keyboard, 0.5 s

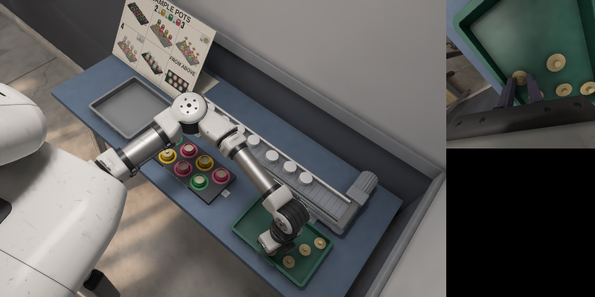R 216 975 334, -1 100 0, 85 1 52, 24. Base. Camera 1004, 6 82 57, 100 -8 0

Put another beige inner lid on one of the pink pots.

> f3 x24
